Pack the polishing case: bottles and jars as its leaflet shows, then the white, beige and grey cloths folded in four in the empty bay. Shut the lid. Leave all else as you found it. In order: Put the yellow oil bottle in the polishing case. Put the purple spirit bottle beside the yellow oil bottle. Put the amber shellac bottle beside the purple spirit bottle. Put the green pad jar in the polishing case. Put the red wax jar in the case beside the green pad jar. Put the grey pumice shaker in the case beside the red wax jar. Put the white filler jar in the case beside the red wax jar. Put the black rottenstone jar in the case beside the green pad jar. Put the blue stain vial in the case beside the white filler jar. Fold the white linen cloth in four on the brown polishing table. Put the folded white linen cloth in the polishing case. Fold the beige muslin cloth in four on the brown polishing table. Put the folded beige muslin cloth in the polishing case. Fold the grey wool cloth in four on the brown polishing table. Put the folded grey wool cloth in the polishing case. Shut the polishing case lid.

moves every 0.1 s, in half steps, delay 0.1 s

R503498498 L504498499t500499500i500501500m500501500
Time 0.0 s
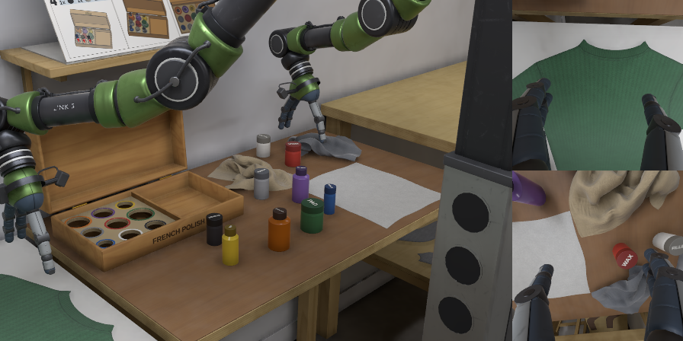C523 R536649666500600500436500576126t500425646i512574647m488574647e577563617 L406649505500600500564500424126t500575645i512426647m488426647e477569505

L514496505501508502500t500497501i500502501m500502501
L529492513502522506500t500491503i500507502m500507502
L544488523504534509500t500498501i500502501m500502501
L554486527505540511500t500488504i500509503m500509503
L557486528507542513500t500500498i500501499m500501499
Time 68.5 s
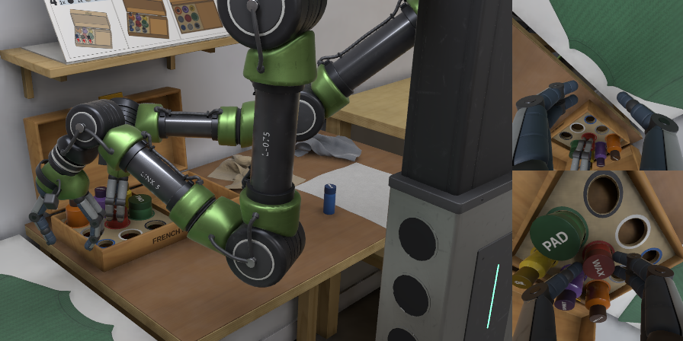C523 R429663572486599498507499400044t500469645i512530646m488530646e525598550 L422647511501600505400501508056t500537645i512464647m488464647e509630475

Ri500502500
hold
R503484498
R504462499
R514440502
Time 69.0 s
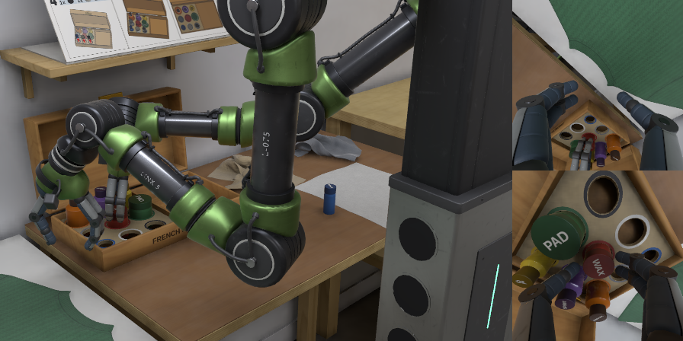C523 R429662572486599498507499400051t500465645i512533646m488533646e525598550 L422647511501600505400501508056t500537645i512464647m488464647e509630475

R533426508
R561430515
R588444523
R604460531
R610474543500500503500
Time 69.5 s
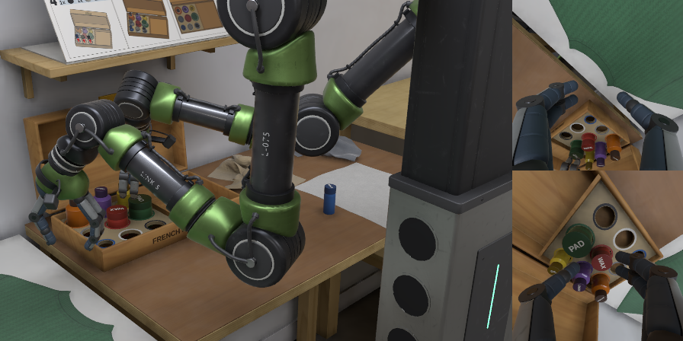C523 R439649575486599498507499400051t500465645i512533646m488533646e532606551 L422647511501600505400501508056t500537645i512464647m488464647e509630475

R609484555501502504500i500501500m500501500
R604494565499502506500
R599498572499504506500t500499500
R596502574500504507500
R596502574500504507500
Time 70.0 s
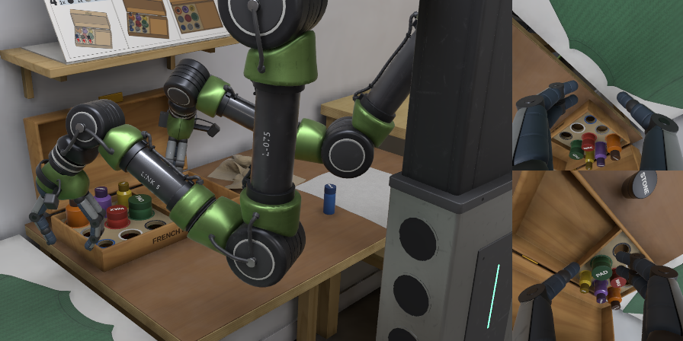C523 R461646587482598498506499400052t500465645i512534646m488534646e550618554 L422647511501600505400501508056t500537645i512464647m488464647e509630475

R597502576500504507500
R597502576500502507500t500499500i500501500m500501500
R597502576500502507500
R596504574500504507500
R597502576500504507500
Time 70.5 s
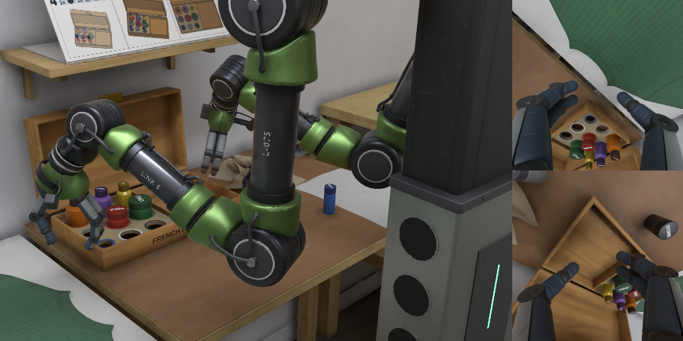C523 R480647603476597498504499400053t500464645i512535646m488534646e567625556 L422647511501600505400501508056t500537645i512464647m488464647e509630475

R597502576501504509500i500501500m500501500
R596502574501504509500
R594508572
R590520570502502506500
R576538561501502504500
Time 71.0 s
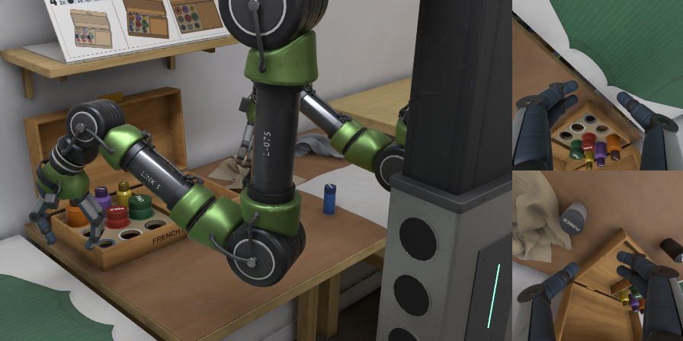C523 R500648619471596499501500400054t500464645i512535646m488535646e580628556 L422647511501600505400501508056t500537645i512464647m488464647e509630475

R555558542
R532570524
R518568512
R509552506
R506530501
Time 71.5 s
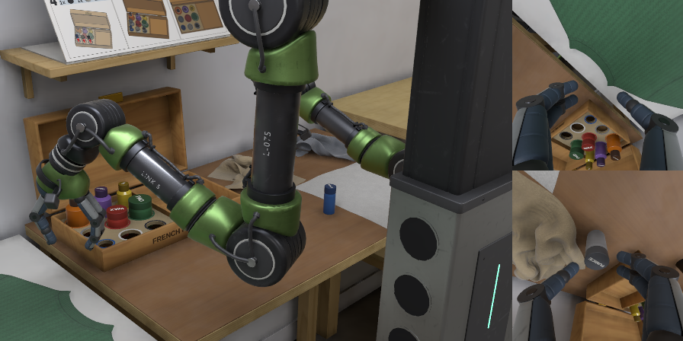C523 R509660627469595499501499400054t500464645i512535646m488535646e587629553 L422647511501600505400501508056t500537645i512464647m488464647e509630475

hold
hold
Rt500505500i500495500m500495500
hold
Rt500505500m500495500
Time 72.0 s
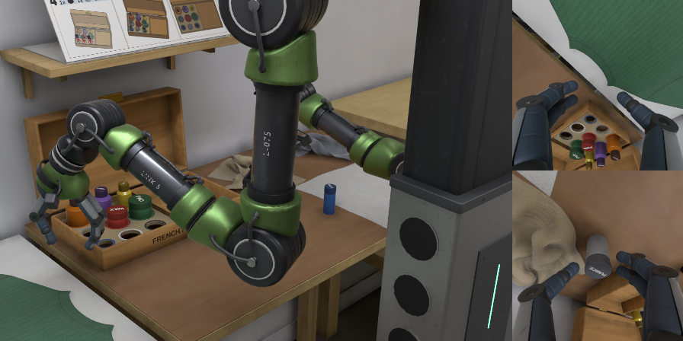C523 R509663627469595500500500400050t500466645i512533646m488533646e588629552 L422647511501600505400501508056t500537645i512464647m488464647e509630475

Rt500505500i500495500m500495500
Rt500504500i500495500m500495500
Rt500504500i500495500m500495500
Rt500504500i500495500m500495500
Rt500504500i500496500m500496500
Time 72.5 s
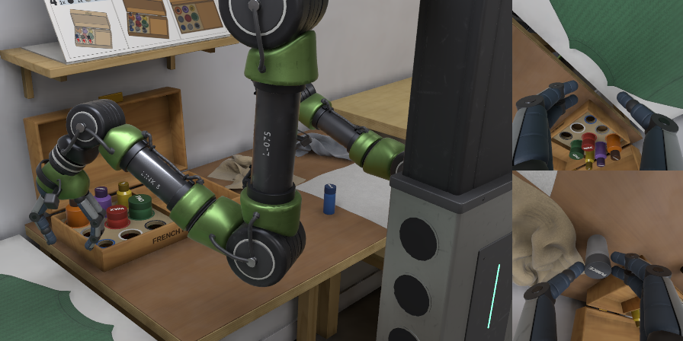C523 R509663627469595500500500400037t500473645i512526646m488526646e588629552 L422647511501600505400501508056t500537645i512464647m488464647e509630475

Rt500504500i500496500m500495500
Rt500499500i500496500m500501500
Rt500502500i500499500m500498500
Rt500508497i500495498m500494498
Rt500515495i500492497m500490497
Rt500511497i500493498m500492498
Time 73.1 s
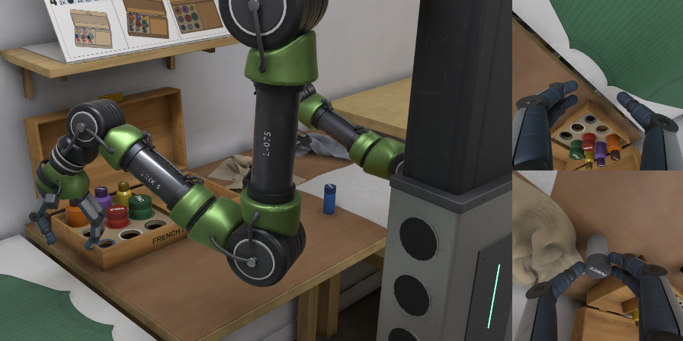C523 R509663627469595500500500400032t500474645i512523646m488524647e588629552 L422647511501600505400501508056t500537645i512464647m488464647e509630475

Rm500492498
Rm500491498
Ri500493498
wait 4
R500498500
hold
hold
hold
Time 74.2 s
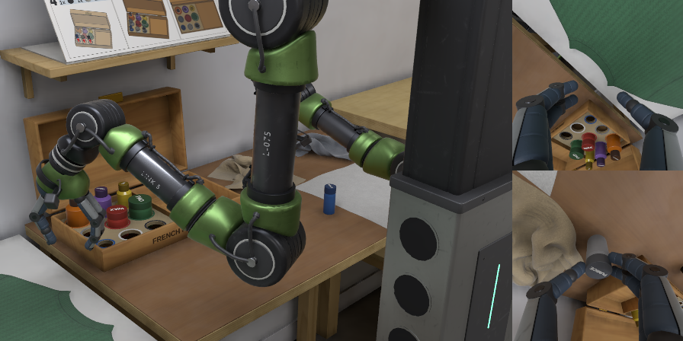C523 R509663627469595500500500400031t500476645i512523646m488524647e588629552 L422647511501600505400501508056t500537645i512464647m488464647e509630475

R502474499
R500448497501500502500
R498418494
R492404489 L502498496
R473410470t500511497i500492498m500490497 L499498491500496500500
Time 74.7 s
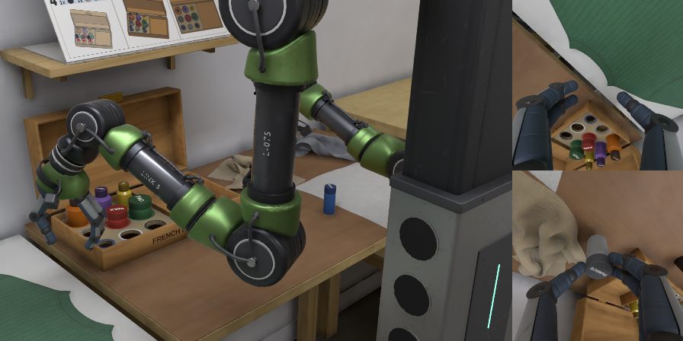C523 R509654627469595500500500400031t500476645i512523646m488524647e587629553 L422647511501600505400501508056t500537645i512464647m488464647e509630475

R451428449t500512496i500490497m500489496 L497498485500494500500
R431454429t500514496i500489497m500488496 L494498477500492500500
R419474418 L493500473500490500500
R415486413 L492500471500488500500
R415492413 L493500473501488502500
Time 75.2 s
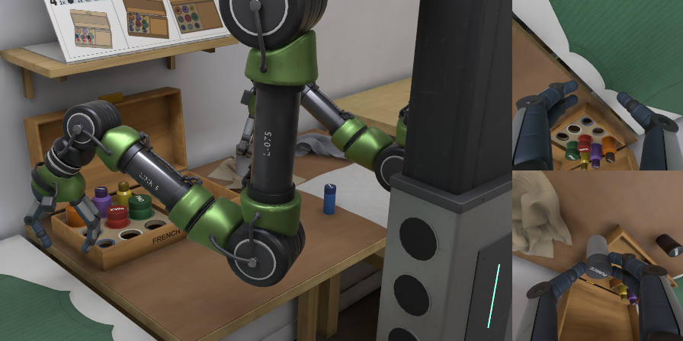C523 R496642615469595500500501400030t500476645i512522646m488524646e580628556 L420647508501600505400501503056t500537645i512464647m488464647e509630475

R415492413 L493498473501488502500
R415492413 L493498473500488500500
R415492413 L493498473498488501500
R415492413 L490498473498490501500
R415492413 L490498473498490501500
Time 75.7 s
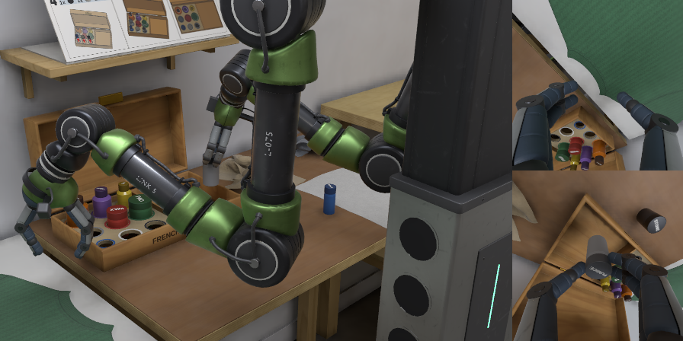C523 R478641597469595501500501400030t500476645i512522646m488524646e570626554 L418647502500600505400500495056t500537645i512464647m488464647e509630475

R415494413 L492498471500490500500
R415496416 L493498473500488500500
R413498420 L495498476500490500500
R409502422 L495498484500492500500
R406506425
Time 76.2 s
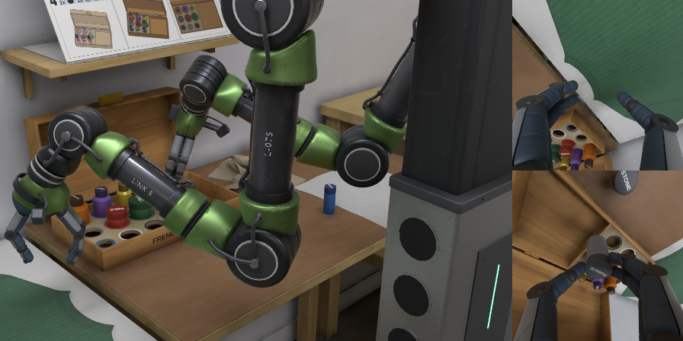C523 R459641579469595500500501400030t500476645i512522646m488524646e557622551 L416647497500600505401500487056t500537645i512464647m488464647e508630475

R406510428
R404512429
R404512432
R403514434
R406518442
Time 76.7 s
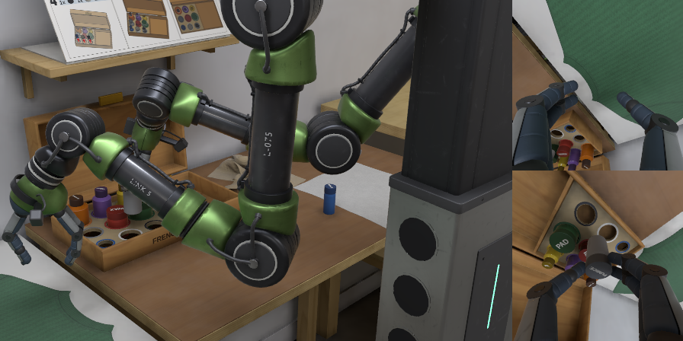C523 R438644564469595500500500400030t500476645i512522646m488524646e541613546 L416647496500600505401500486056t500537645i512464647m488464647e508630475

R413522455
R427528481
R442532505
R460532519
R472524523
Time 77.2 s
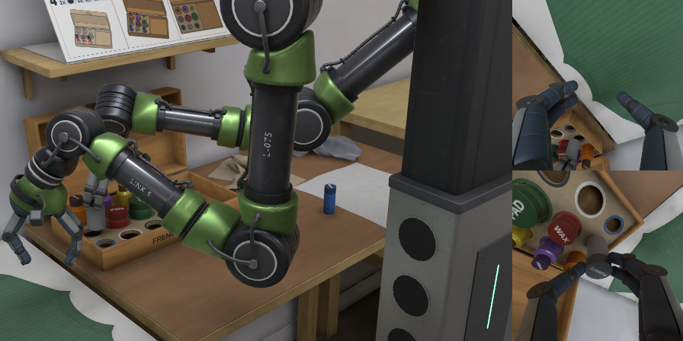C523 R421650558469595500500501400030t500476645i512522646m488524646e526600543 L416647496500600505401500486056t500537645i512464647m488464647e508630475

R486514515
hold
hold
hold
hold
hold
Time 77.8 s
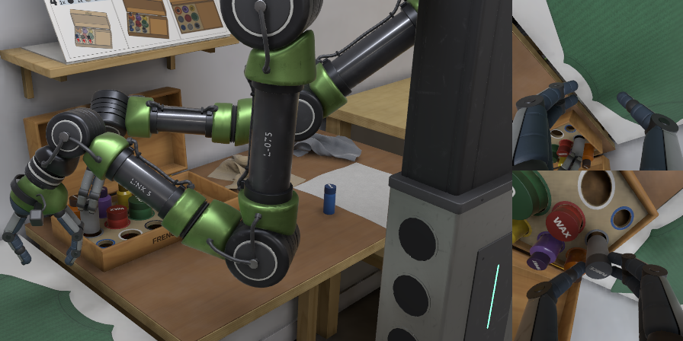C523 R418652561469595500500500400030t500476645i512522646m488524646e523596544 L416647496500600505401501486056t500537645i512464647m488464647e508630475

hold
R504498502
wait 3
R504500502497500500500
R504502502496500498500
R504506502
R504508499
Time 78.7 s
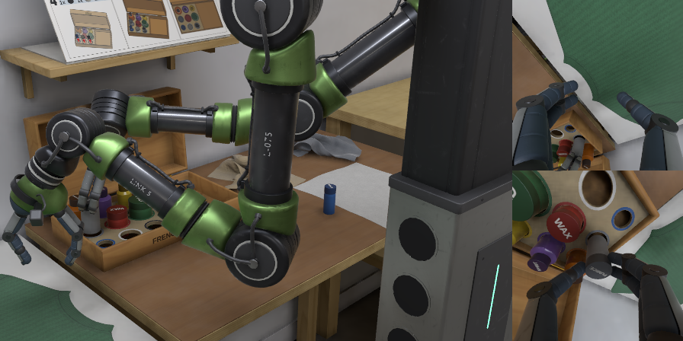C523 R419653561469595499500499400030t500476645i512522646m488524646e523596545 L416647496500600505401500486056t500537645i512464647m488464647e508630475

R504514499
R504518499
R504522499
R503524500
R503524500
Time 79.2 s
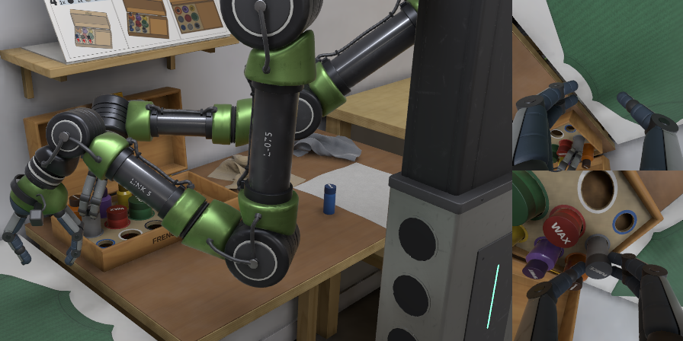C523 R419656561470595499500499400030t500476645i512522646m488524646e522595545 L416647496500600505401500486056t500537645i512464647m488464647e508630475

R503524500
R504516499
hold
hold
hold
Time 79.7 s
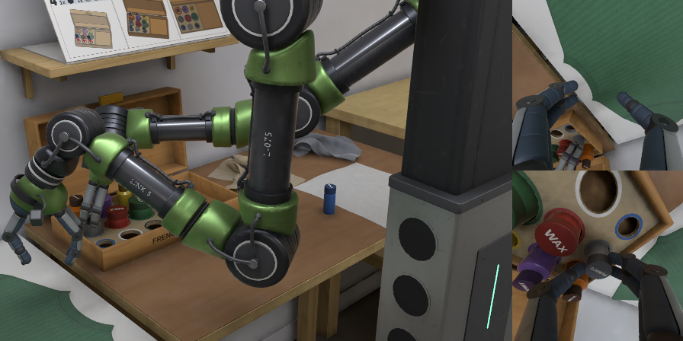C523 R419661561470595499500499400030t500476645i512522646m488524646e522595545 L416647496500600505401501486056t500537645i512464647m488464647e508630475

R503496500t500510497i500492498m500491498
Rt500503499i500497499m500497499
Rt500499500i500501500m500501500
Rt500498500i500502500m500502500
Rt500497500i500503500m500503500
Rt500496500i500504500m500504500
R504496499t500495500i500506500m500504500
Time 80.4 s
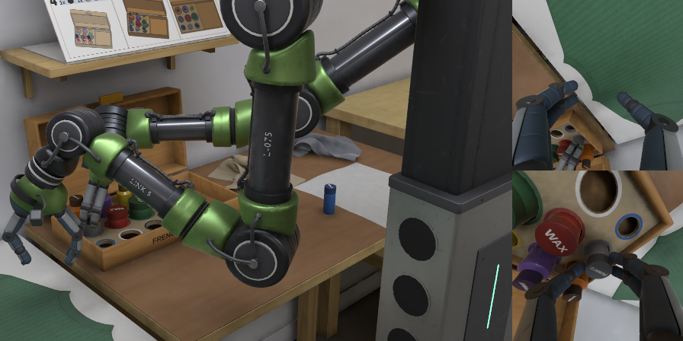C523 R419661562470595499500499400035t500473645i512525646m488526647e522595545 L416647496500600505401501486056t500537645i512464647m488464647e508630475

hold
Rm500502500
hold
R503486500
R503462500
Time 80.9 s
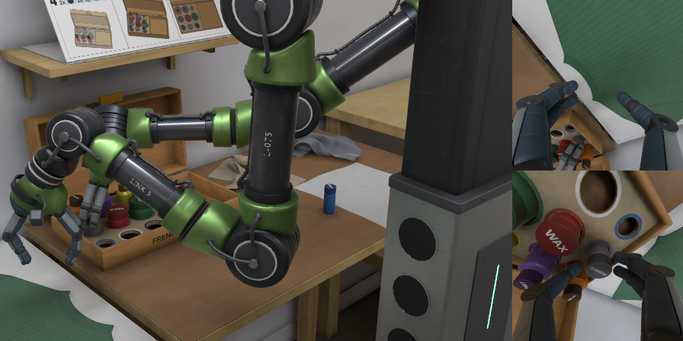C523 R419660561470595499500499400045t500469645i512531646m488530647e522595545 L416647496500600505401501486056t500537645i512464647m488464647e508630475

R515442507
R536432516
R563440529
R587454541
R602470549
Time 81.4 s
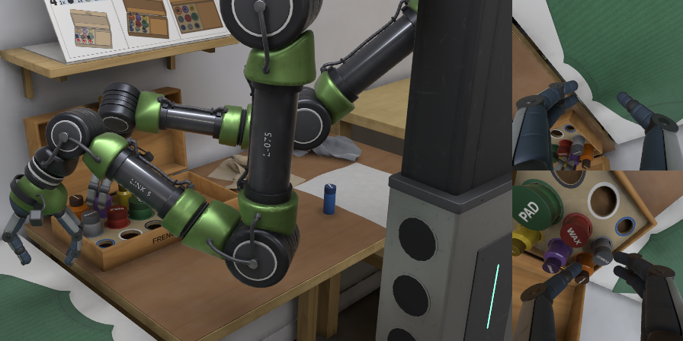C523 R425649564470595499500499400045t500468645i512531646m488530647e527601546 L416647496500600505401501486056t500537645i512464647m488464647e508630475

R610478553
R609482555 L503498500
R608484557 L506498501
R603488561500502497500t500499500i500501500m500501500 L515498511500502503500
R598494567499502496500 L530498528500506503500
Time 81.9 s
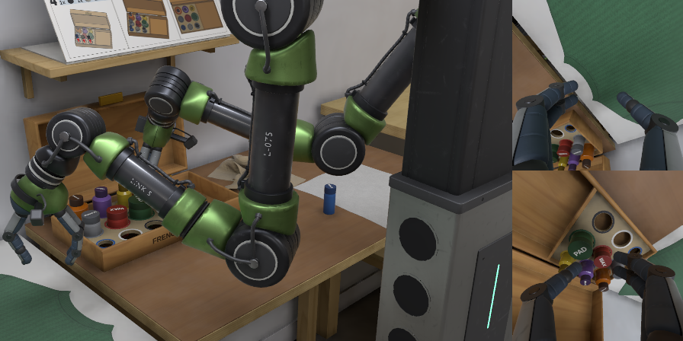C523 R447645576469595498500498400045t500468645i512531646m488530647e545615550 L416647496500600505401500486056t500537645i512464647m488464647e508630475

R594496575500504493500t500498500i500502500m500502500 L542498541498510501500
R590500580500504493500i500501500 L550498548500512500500
R588500584501504492500i500502500m500502500 L554498550500512500500
R588502584501504492500i500501500 L555496552500510500500
R588500584501504492500t500498500i500502500 L554496550500510500500
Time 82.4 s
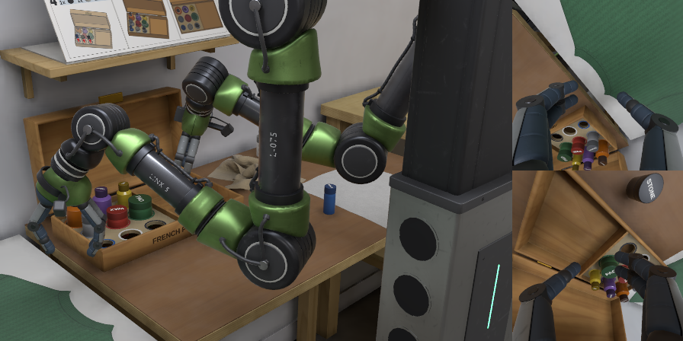C523 R466645592474596499498498400049t500467645i512533646m488532647e557621555 L425647505499600505400499493056t500537645i512464647m488464647e513630473

R590502583500504493500m500501500 L552496551500512500500
R590500583500504493500m500502500 L554498550500512500500
R590500583501504492500 L553498553500512500500
R587500583501504492500t500498500i500502500m500502500 L553498553500512500500
R587502583501504492500 L552498551500512500500
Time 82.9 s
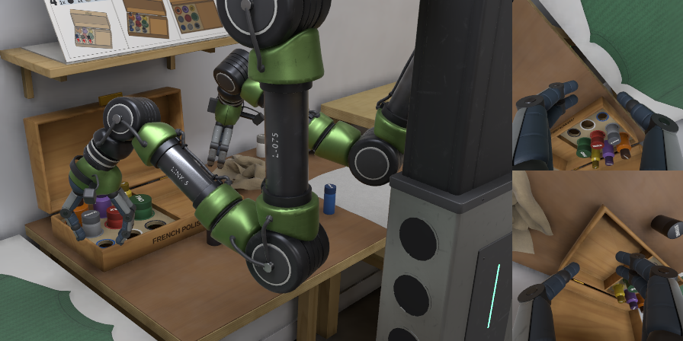C523 R484645610479598499495498400052t500465645i512534646m488534647e566624558 L435646516499600504400499501056t500537645i512464647m488464647e517629470

R588500584501504492500m500502500 L554498550499512498500
R590502583501504492500 L554498550499510498500
R588500584501504492500t500499500i500502500 L552496551500510500500
R587500585501502492500m500501500 L552498551500512500500
R577502590501502494500 L553498553500510500500
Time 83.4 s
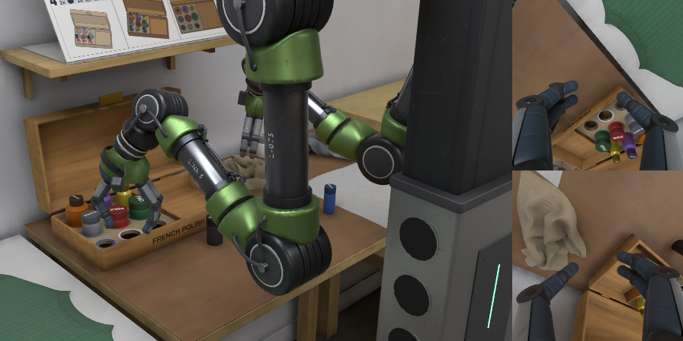C523 R502646628485599500492499400056t500463645i512536646m488536646e572626562 L446646527500600503400499509056t500537645i512464647m488464647e517629468

R562504599501502494500 L555500556500508500500
R540506607 L559502561
R520506616 L561504564
R507506619 L561506567
R502506619 L562506569
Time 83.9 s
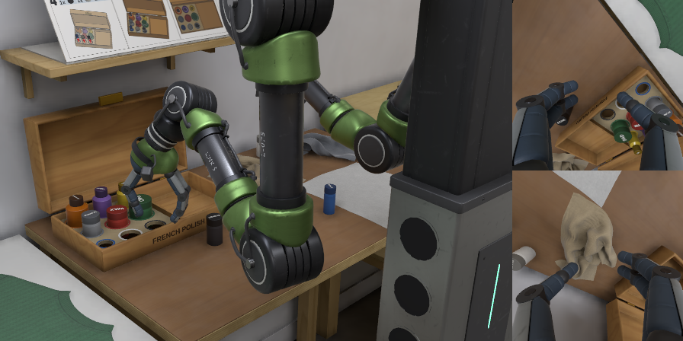C523 R512647650488599500492499400057t500463645i512537646m488536646e572623571 L458647540499600503401499513056t500537645i512464647m488464647e514629468

R500506619 L562506569
R500506619 L564506567
R500506619 L564506567t500499500i500501500m500501500
R500506619 L564506567
R500510616 L562512566
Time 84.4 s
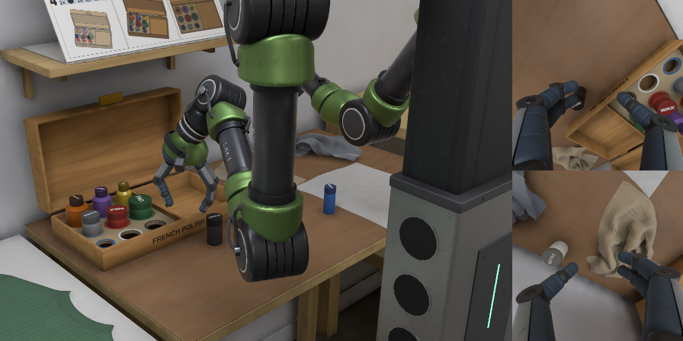C523 R512649675488599500492499400057t500463645i512537646m488536646e566615587 L471648554499600503401499513055t500537645i512464647m488464647e511630474

R499520612 L560522563
R498538593 L550540552
R495558565 L535560539
R495570538 L522570524
R496568518 L513570511
